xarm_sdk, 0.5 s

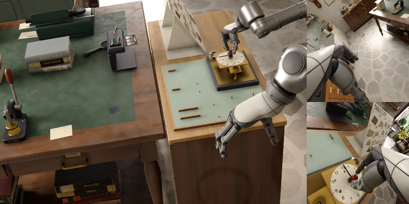R 479 -668 128, 0 0 -100, 50 -87 0, 11, tips 15 32 135, 16 70 136, 7 48 77, -11 43 71. L 633 236 435, 0 0 -100, -100 0 0, 104, tips 9 10 133, 25 -112 135, 6 -113 135, -11 -113 131. Base. Camera 830 1005 1172, 1 -80 -60, -99 9 -13
right.set_servo_cartesian([479.0, -667.9, 128.2, 179.9, 0.3, 30.1])
right.set_gripper_position(94)
right.move_thumb(15.4, 31.6, 134.7)
right.move_index(16.1, 70.1, 135.8)
right.move_middle(6.5, 48.4, 76.8)
right.move_ring(-10.5, 43.4, 70.5)
left.set_servo_cartesian([633.3, 236.2, 434.7, 179.8, 0.1, -90.1])
left.set_gripper_position(850)
left.move_thumb(8.8, 10.0, 133.1)
left.move_index(24.9, -112.5, 134.8)
left.move_middle(6.5, -112.6, 135.3)
left.move_ring(-11.3, -113.3, 131.3)
base.move(0.0, 0.0, 0.0)

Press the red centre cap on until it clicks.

right.set_servo_cartesian([479.4, -667.9, 145.5, 179.8, 0.3, 30.1])
right.set_gripper_position(18)
right.move_thumb(16.4, 37.6, 134.7)
right.move_index(17.1, 63.1, 135.8)
right.move_middle(6.6, 47.3, 79.9)
right.move_ring(-10.5, 43.7, 71.3)
left.set_servo_cartesian([633.4, 236.2, 434.7, 179.8, 0.0, -90.1])
